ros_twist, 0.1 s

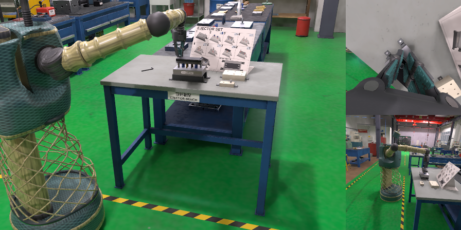R 840 -275 156, 3 6 -100, 87 -49 -1, 13. Base. Camera -621 -1765 706, 62 66 -42, 72 -69 -3

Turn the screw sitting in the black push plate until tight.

twist: {linear: {x: 0.017, y: -0.021, z: 0.006}, angular: {x: -0.05, y: 0.05, z: -1.87}}
gripper: {position: 0.000}
cmd_vel: {linear: {x: 0.000, y: 0.000}, angular: {z: 0.00}}
